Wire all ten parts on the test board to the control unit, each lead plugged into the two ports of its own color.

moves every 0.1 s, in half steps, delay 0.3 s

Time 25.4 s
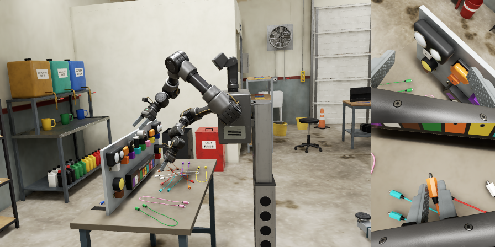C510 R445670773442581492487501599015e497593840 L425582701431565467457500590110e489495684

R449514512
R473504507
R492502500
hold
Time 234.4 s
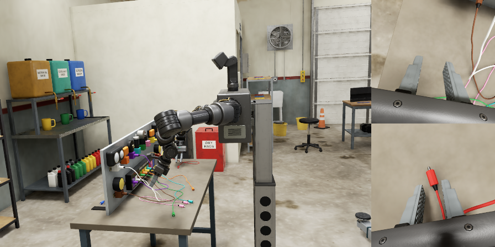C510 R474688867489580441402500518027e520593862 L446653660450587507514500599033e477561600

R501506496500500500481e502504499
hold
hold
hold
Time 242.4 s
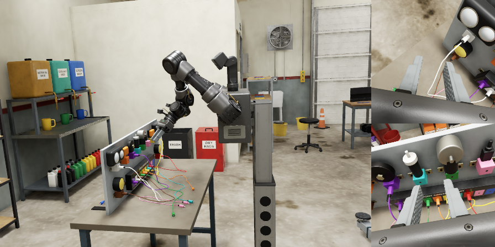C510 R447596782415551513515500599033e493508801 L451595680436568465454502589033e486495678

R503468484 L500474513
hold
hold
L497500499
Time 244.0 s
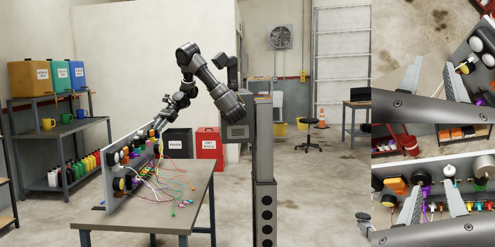C510 R445580762412548504505500600033e500490781 L456582673440565453439500579033e503485674

B500500566
B500500570
R501498497 B500500574
B500500578
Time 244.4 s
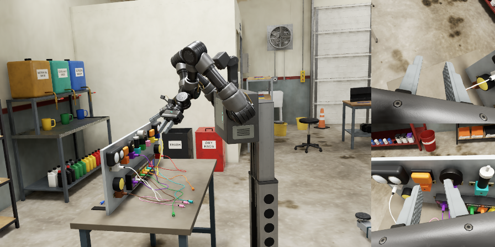C510 R440580737413548488487500599033e492490768 L467582652449565443426500567033e511485663

L502498499 B500500581
B500500584
B500500586
L502500499 B500500588
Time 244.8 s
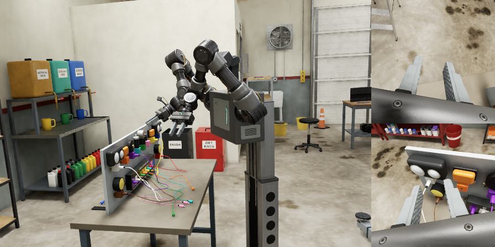C510 R439580707417548470466500594033e484490749 L484582629462565434413500550033e525485650

B500500588
R500500500 L501500502500498500500 B500500591
B500500590
B500500590
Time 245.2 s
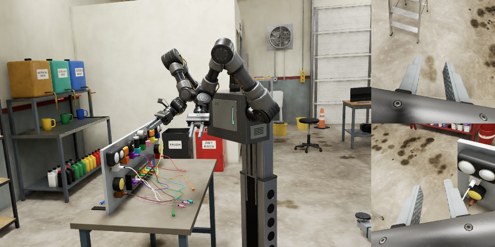C510 R446580678426548453447500585033e480490725 L506582611477565427405500530033e544485639

B500500589
B500500588
B500500588
B500500584
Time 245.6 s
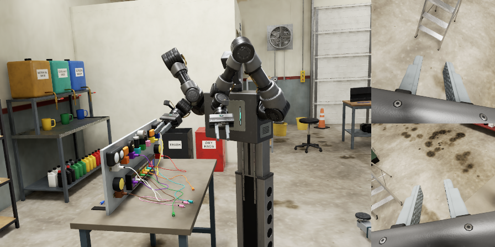C510 R461580645440548436427500568033e482490700 L536582596497565424400500504033e566485633

B500500582
B500500578
B500500574
B500500570
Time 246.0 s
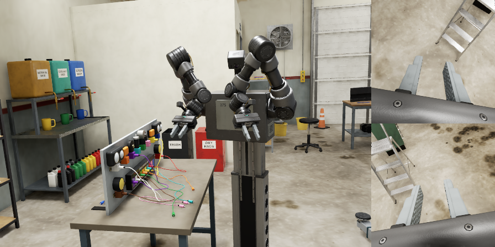C510 R487580616460548422411500545033e491491677 L573582590518565426403500476033e588485633

B500500566
B500500562
B500500557
R499500503 B500500551
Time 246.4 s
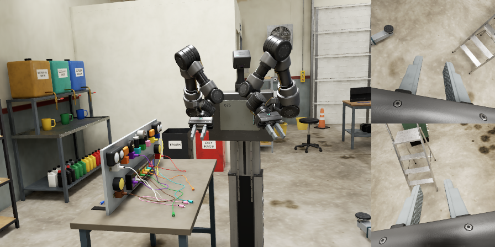C510 R508580600475548416404500528033e502490659 L597582591532565431409500459033e606485637

B500500545
B500500539
B500500533
R498498501 L497500499 B500500527
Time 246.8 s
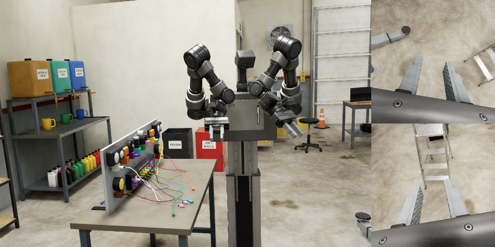C510 R529580591490548413401500511033e513490648 L618582596543565437417500444033e620485643

L497500499 B500500520
R498500501 B500500513
R496500501 L496498501500502500500
hold
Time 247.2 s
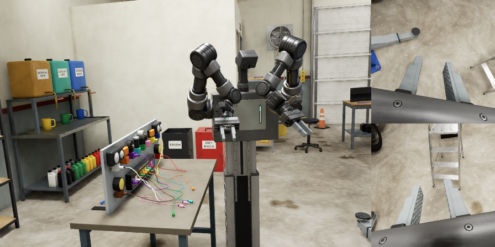C510 R542580587499548412400500501033e521490642 L630582601549565441423500436033e627485648

hold
hold
hold
hold
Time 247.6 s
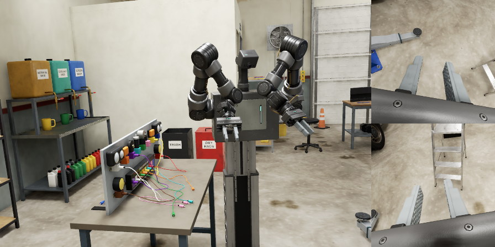C510 R545580586501548412400500499033e522490640 L633582602550565442424500435033e629485649

B501500500
B507500500
B518500500
B530500499
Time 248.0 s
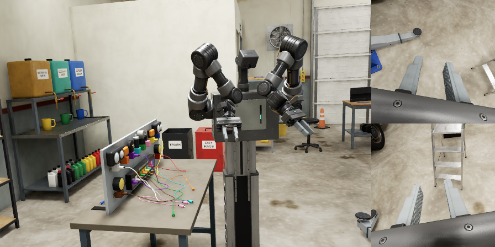C510 R545580586501548412400500499033e522490640 L633582602550565442424500435033e629485649

B540500498
B550500498
B558500498
B564500498
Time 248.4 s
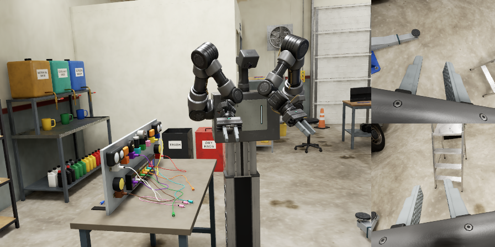C510 R544579581501547412400500499033e522490634 L633581597550564442424500435033e629485643

B568500497
B570500497
B570500497
B568500498
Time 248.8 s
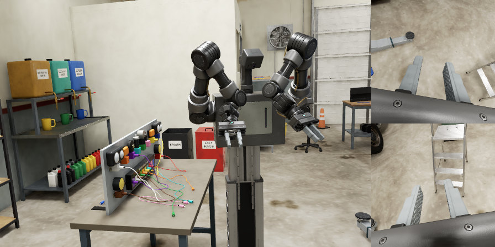C510 R544580554500547412400500500033e522490611 L632582569549565442424500435033e629485619

B565500498
B559500498
B552500498
B541500498
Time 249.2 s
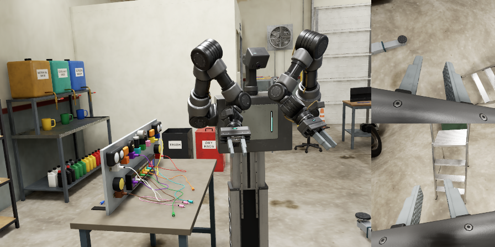C510 R543580528500548412400500500033e522490583 L631582543549565442423500436033e628485591

B531500499
B520500499
B509500499
B504500497
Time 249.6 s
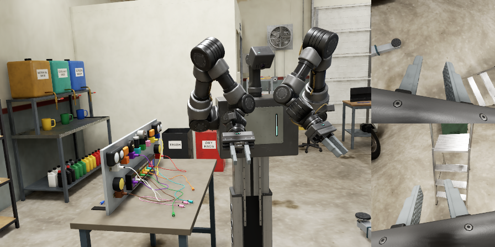C510 R542581504499548412400500501033e521490562 L631582519549565442423500436033e628485569

B505500492
B510500485
B515500478
B520499472
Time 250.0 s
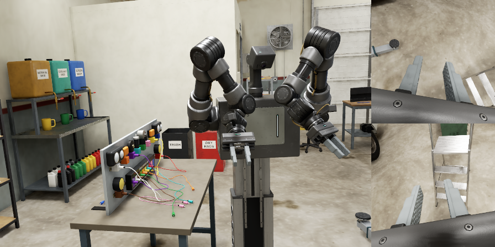C510 R541580502498547412400500502033e521490557 L630582515548565441423500437033e628485563

R496504493 B525499466
L497500497 B529499460
B532499455
B536498447
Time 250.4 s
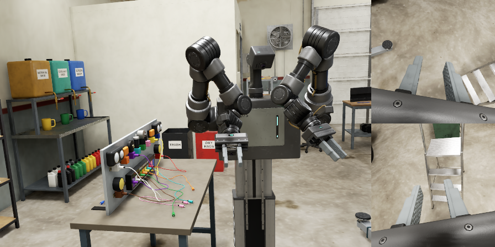C510 R532580498492547412400500509033e516490554 L621582505544565438418500442033e623485555

L498500501 B540498442
B544497438
R495502497 L495502497 B547497434
B549497430
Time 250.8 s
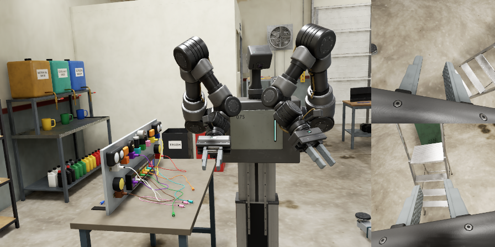C510 R513580492481547414402500522033e505490550 L602581487535565432411500454033e611485537

B552496427
B554496422
L496498501 B557495419
B559495417
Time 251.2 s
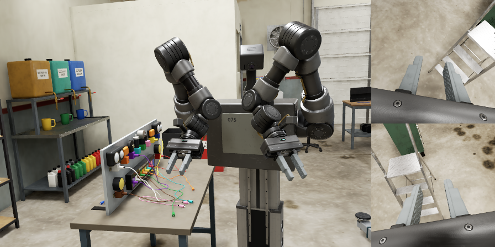C510 R484580487464548420408500540033e488490547 L571582466522565427404500472033e590485513

B560495416
R496502501 B562495414
B563494412
B563494411
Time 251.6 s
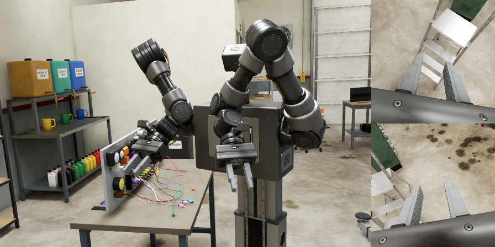C510 R449580491447548430420500561033e467490547 L528582449504565424400500495033e558485491

B562494412
B562494413
B562494414
B562494413
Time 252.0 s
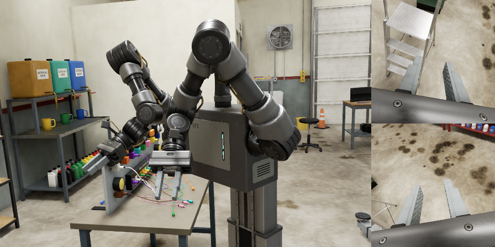C510 R416580501432548444436500577033e444490553 L484582442486565425402500518033e518485475

B560495416
B559495417
B557495420
B555495423
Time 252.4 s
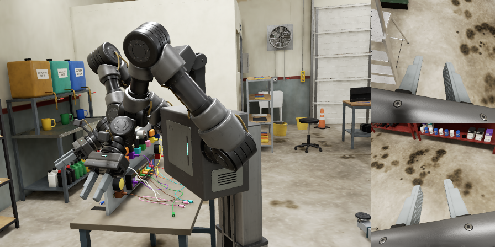C510 R380580524419548466461500592033e424490564 L428582449466565432411500545033e476485470

B552495428
B550496431
B547496436
R502498499 B544497442
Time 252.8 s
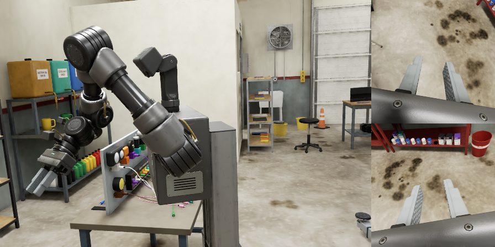C510 R359580547414548483481500598033e408490579 L390582463453565441422500563033e437485475

L504500499 B541497446
B536498453
B533498456
R504498499 B529498464
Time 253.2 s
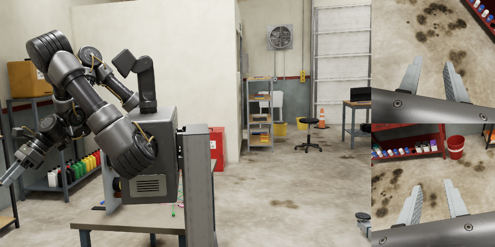C510 R342580575412548503503500600033e398490594 L354582487441565452438500578033e405485487

B525499470
B521499477
B516499481
L503498495 B512499485
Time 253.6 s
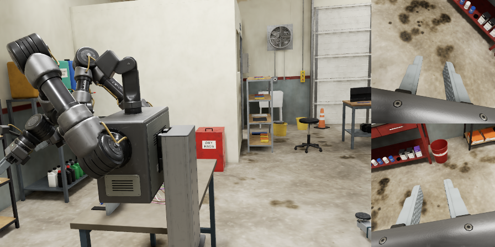C510 R336580593413548513515500599033e393490606 L337582503435565460448500585033e385485499

R503498497 B507499491
R503498497
B500499494
B500499487
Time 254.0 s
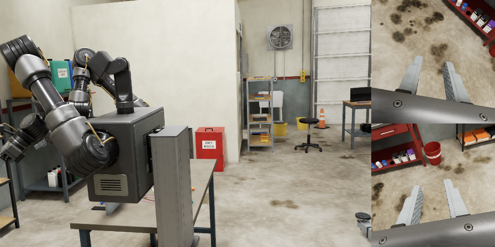C510 R332580602414548519522500598033e390490611 L328582513433565464454500589033e375485505

B500499477
B500499470
R500502506 B500499463
L501500504 B500499455
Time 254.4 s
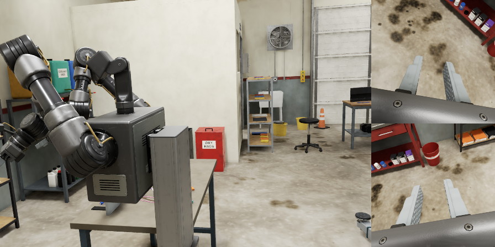C510 R333580604415547521524500597033e391490612 L327582515432565466455500590033e374485506

B500499448
B499499442
R503498501 L501498502 B499499437
B499499431
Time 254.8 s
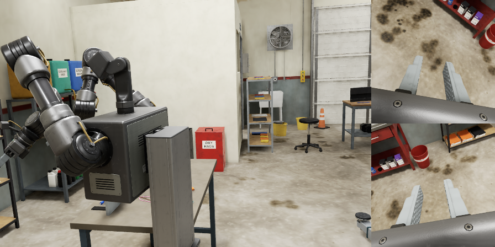C510 R341580618417548530534500594033e398490618 L325582530428565474466500594033e371485515

B500499424
B500499421
L503500501 B499499418
R503500501 B499499417
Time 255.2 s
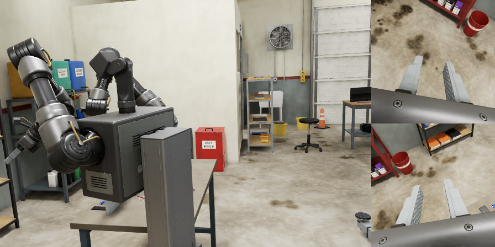C510 R355580635423547543549500587033e413490628 L325582551425565485481500598033e368485530

B499499413
B499499412
B499499412
B499499411
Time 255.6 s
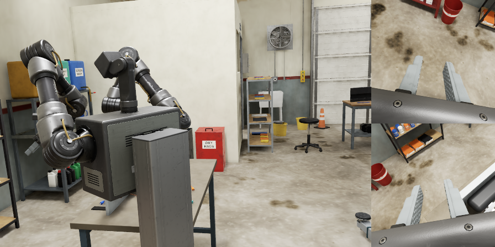C510 R384580659437548561570500572033e435490635 L333582585424565505507500600033e368485551

B499499412
B499499415
B499499419
B499499422
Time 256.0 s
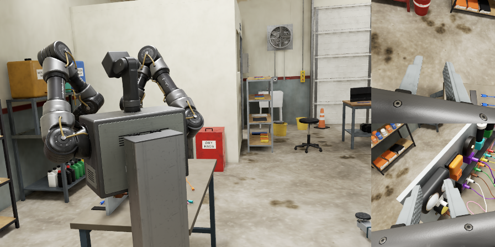C510 R416580673454548575586500552033e460490638 L348582614428565524532500595033e374485573

B498498426
B498498431
B499498437
R497500499 B499498442
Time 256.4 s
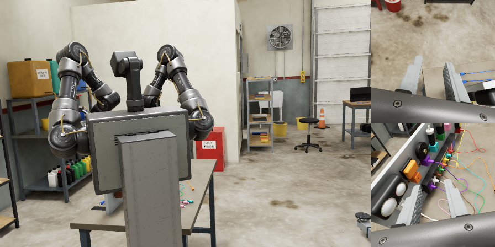C510 R448580679473548584595500531033e482490634 L368582637435565540553500585033e384485591

B499498450
L498500501 B498498458
R497498499 B498498465
B498498473
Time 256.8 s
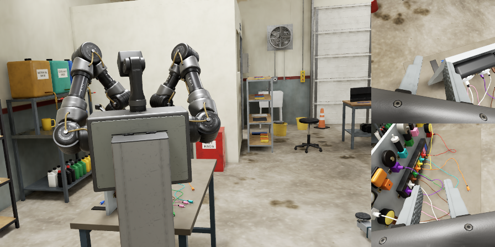C510 R472580678488548587599500514033e500490628 L387582651443565551567500574033e395485604

R497498499 L497500497 B499498480
B499498489
R496500501
L496500501
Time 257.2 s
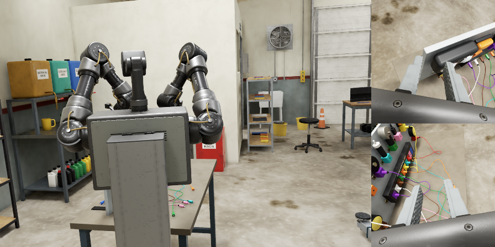C510 R484580676496548588600500505033e508490622 L397582657448565556573500568033e402485610

hold
hold
hold
hold
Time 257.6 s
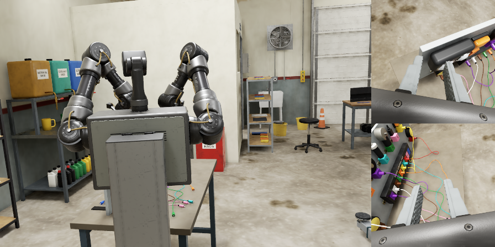C510 R486580675498548588600500503033e510490621 L398582658449565557575500567033e403485611

hold
hold
hold
L475500520500504500500 B500500500
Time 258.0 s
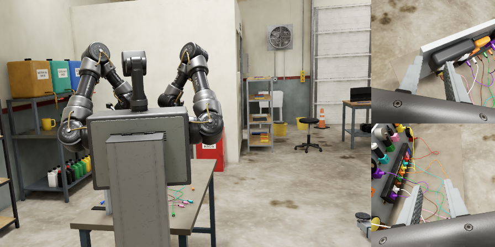C510 R486580675498547588600500503033e510490621 L398582657449565557575500567033e403485610

L447500544500510500500
L417500570500518500500
L401502584499524498500
L394502588499528498500
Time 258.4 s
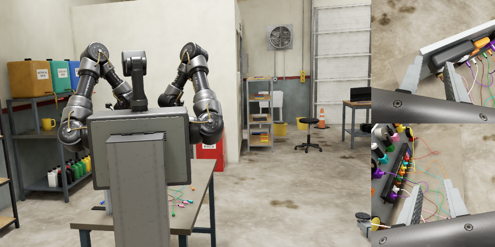C510 R487580675498547588600500503033e510490621 L396581660450565558576500565033e401486611

L397504585500532500500e305558499
L408508579502534499500e298586492
L418518574502532499500e303616487
L425536568500532500500e318640482
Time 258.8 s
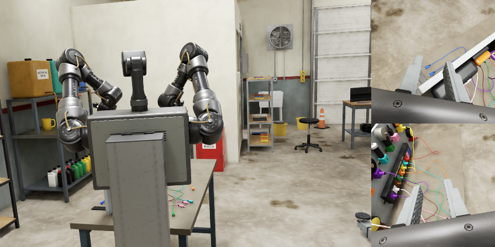C510 R486580675498548588600500503033e510490621 L380582674459566563584500554033e372490615

L431556561500534500500e343656474
L441582552502538499500e367656464
L456602541502538499500
L476618524502542499500
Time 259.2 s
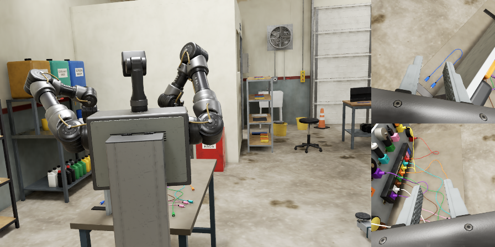C510 R486580675498547588600500503033e510490621 L361587690476566571595501532033e335511614

L493630513502544499500
L506638505502546499500
L511642501501544497500
L511642501499542498500
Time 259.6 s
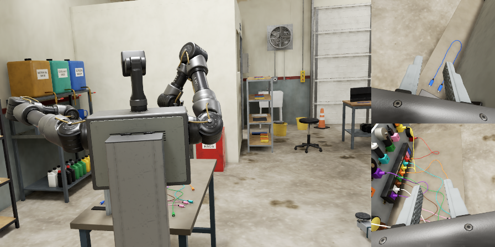C510 R486580675498548588600500503033e510490621 L353605697492567574600500510033e314538607

L510646499499542498500
L513640502502538499500
L516642505502536499500e523592526
L521640514501532497500e537596539
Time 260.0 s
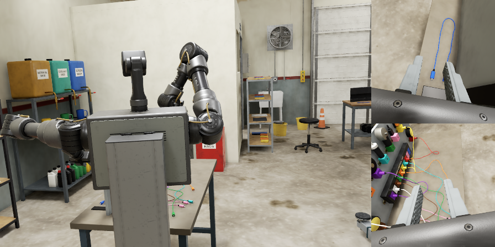C510 R486580675498548588600500503033e510490621 L354637698516567572598500478033e308557603

L527638525499526498500
L534622540499518498500
L537604549
L534572548
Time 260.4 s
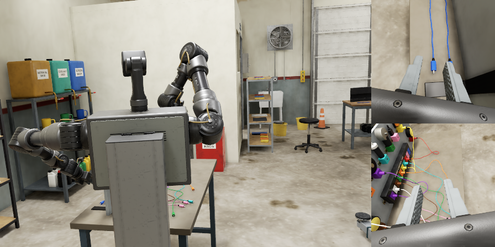C510 R486580675498547588600500503033e510490621 L356661699531567567591500458033e313574609

L528548537502500499500
L518520524
L509508508
hold
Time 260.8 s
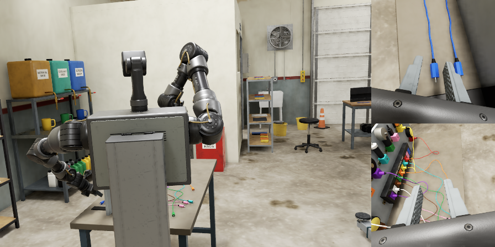C510 R486580675498548588600500503033e510490621 L361683707536567564587499451033e326590619

hold
hold
L510518518500498500496
L518536536500496500500
L525546545
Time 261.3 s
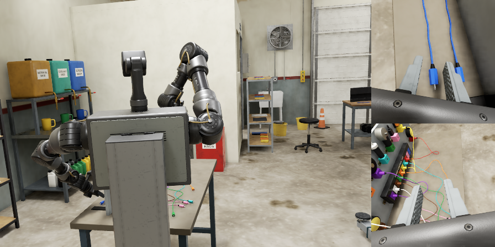C510 R486580675498547588600500503033e510490621 L363685710536567565587500451033e330594621

L520538542500496500496
L516528531
L510520518501498502496
L505510509
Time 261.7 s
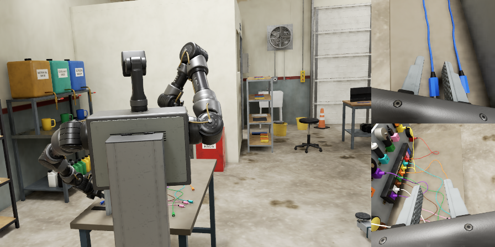C510 R486580675498547588600500503033e510490621 L366691716535567565588500453029e338600624

L501504502500500500496
hold
L499502503500500500496
hold
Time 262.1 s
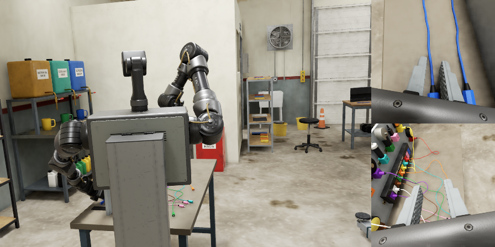C510 R486580675498548588600500503033e510490621 L368695720534567566589500454021e346605627

L503502501500500500497
hold
L503502501500500500497
hold
